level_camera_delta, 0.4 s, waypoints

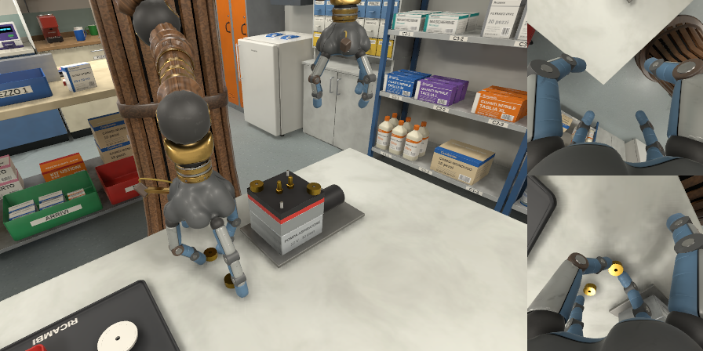R -130 454 461, 0 100 0, 81 0 59, 23, tips 0 -21 179, 116 0 176, 0 21 179, -116 0 177. L 189 271 842, 0 100 0, -81 0 -58, 137, tips 0 78 179, 78 0 179, 0 -78 179, -77 0 179. Camera 472, -3 52 85, 100 5 0

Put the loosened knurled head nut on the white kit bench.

R500495500500500500506t500498500i501500500m500503499r499500500 L500500500500500500499t500501500i500500500m500500500r500500500
